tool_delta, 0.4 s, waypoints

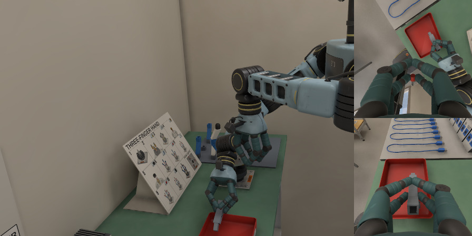R 78 576 878, -27 67 -69, -93 0 37, 0, tips 19 -7 128, 19 5 127, -19 15 130, -19 -15 130. L 169 383 806, 0 100 0, -61 0 79, 0, tips 19 3 130, 19 -7 131, -19 -11 131, -19 11 131. Base. Camera 674, -3 29 96, 100 10 0

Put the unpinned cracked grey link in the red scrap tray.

R470498530501501499500t500504498i500492496m500482492r500518492 L500500500500500500501t500489494i500518490m500520490r500481490 B500500500
